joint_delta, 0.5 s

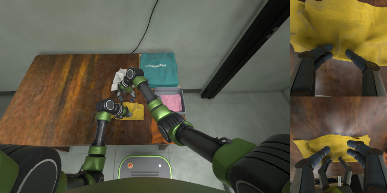R joints -30 29 66 38 -82 122, 531 121 68, -15 -2 -99, 0 -100 2, 39, tips 0 -29 145, 12 28 146, -12 27 146. L joints -3 -10 108 36 -87 91, 430 145 19, 16 5 -99, 0 -100 -5, 29, tips 0 25 146, 12 -22 147, -12 -22 147. Torso joints 621. Base. Head 0 60. Camera 99 0 859, 50 0 -87, 0 -100 0

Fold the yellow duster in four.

R500500500500500500501t500500499i500500500m500500500 L515499498498492487481t500491500i500511500m500511500 B500500500 E501500
